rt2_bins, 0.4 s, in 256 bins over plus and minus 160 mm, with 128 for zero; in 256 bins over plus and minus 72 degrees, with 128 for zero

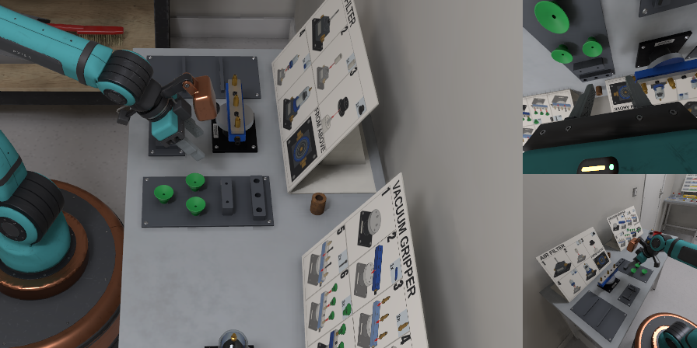R 448 -131 121, 60 -2 -80, 4 100 0, 56. Camera 342 -1339 1370, 13 66 -74, 99 -12 7

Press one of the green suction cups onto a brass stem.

0 118 117 96 128 124 127 126
